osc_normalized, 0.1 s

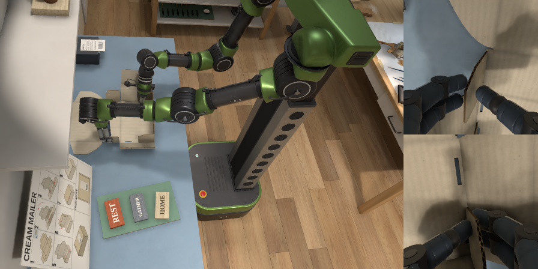R 521 -128 37, 8 -21 -97, -5 -98 21, 0, tips 0 -5 144, 12 9 147, -12 8 146. L 669 97 67, -19 22 -96, -8 -98 -21, 11, tips 0 14 145, 12 -12 146, -12 -15 146. Base. Camera 587 846 1313, -21 -50 -84, -98 14 17

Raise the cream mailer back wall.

[0.000, 0.000, 0.000, 0.000, 0.000, 0.000, 1.00, 0.000, 0.000, 0.000, 0.000, 0.000, 0.000, 0.000, 0.000, 0.000, 0.003, -0.008, -0.002, 0.000, 0.000, 0.000, 0.96, 0.000, -0.009, 0.000, 0.000, 0.007, 0.002, 0.000, 0.007, 0.000, 0.000, 0.000, 0.000]
